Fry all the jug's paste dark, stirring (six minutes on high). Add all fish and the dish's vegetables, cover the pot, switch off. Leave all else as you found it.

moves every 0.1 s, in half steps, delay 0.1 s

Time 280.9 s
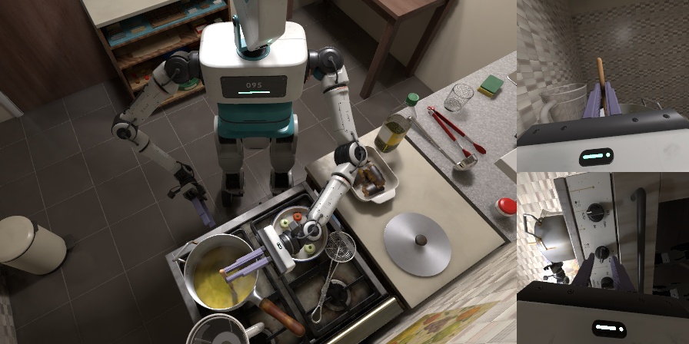C562 R451797353550500413525596515040e378735426 L478713290414484452451500587011e576724386

L508500570500510500500e552504525
L483498569500512500500e529506518
L462500562500512500500e510506508
L445500545500512500500e487502495
L435500528499512502500e466500484
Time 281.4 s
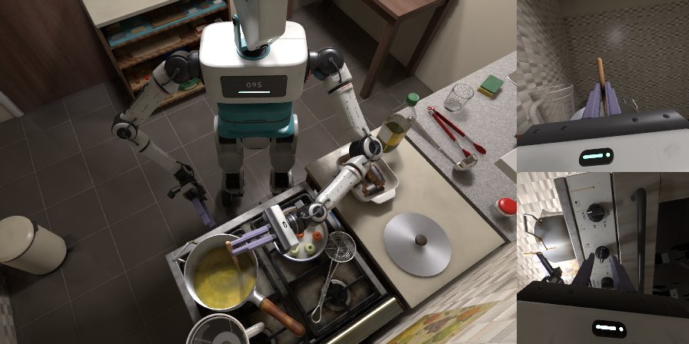C562 R451797353550500413525596515040e378735426 L478713308410485458458500591011e587727392

L431500506500510500500e448496475
L431500485500508500500e436492472
L440500463e428488471
L455500447500498500500
L476498436500494500500
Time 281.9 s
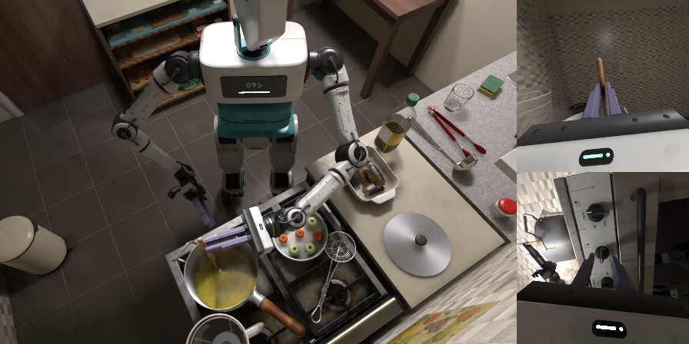C562 R451797353550500413525596515040e378735426 L460713307407484466466500594011e572725386

L495500431501492498500
L519500432500490500500
L535500441500488500500
L527500466
L511500489500496500500
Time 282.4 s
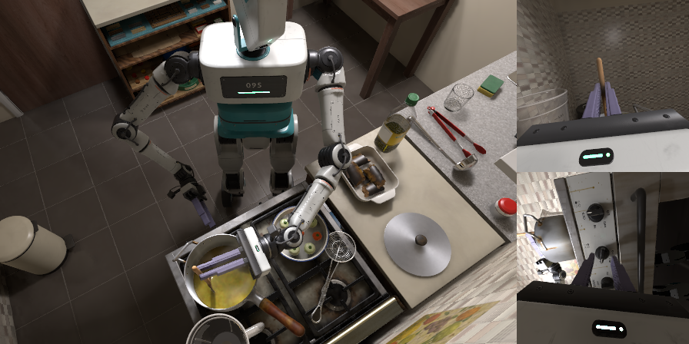C562 R451797353550500413525596515040e377735426 L460713290410484460459500591011e559720382

L500500500
L500500500
hold
hold
hold
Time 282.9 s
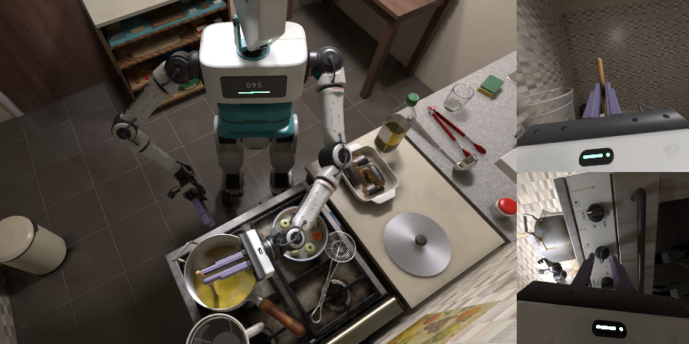C562 R451797353550500413525596515040e377735426 L462713288411484458458500591011e560720381

L531500493500494500500
L560500490500490500500
L571500505500490500500
L562498529
L541500553
